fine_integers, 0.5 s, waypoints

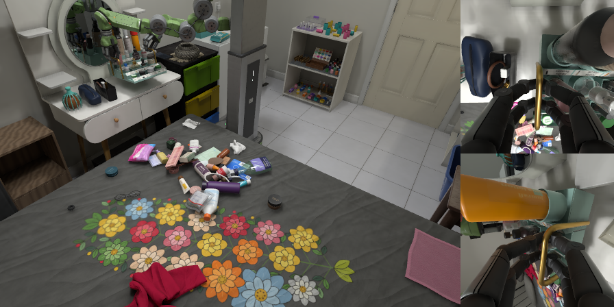R 467 366 451, -1 84 -54, -1 -54 -84, 0, tips 19 6 140, 18 11 147, -18 6 146, -18 -2 144. L 466 620 445, -1 -1 -100, -1 -100 1, 0, tips 19 7 146, 18 -1 144, -18 -5 145, -18 3 144. Base. Camera -1232 1598 1163, 48 -62 -62, -78 -63 3
46658,36627,45071,-21373,11,184,0,1878,601,13991,1842,1129,14696,-1842,634,14550,-1842,-194,14421,46555,61981,44479,31343,-119,-201,0,1878,722,14573,1842,-112,14375,-1842,-471,14527,-1842,338,14369,0,0,0

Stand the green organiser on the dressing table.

48214,37883,44571,-21456,-171,86,0,1823,3783,10920,1842,-4750,8228,-1842,-4885,8227,-1842,4850,8411,47328,63889,44279,31301,-32,-69,0,1849,-3927,10541,1842,4858,8401,-1842,4821,8298,-1842,-4748,8566,22,1,2
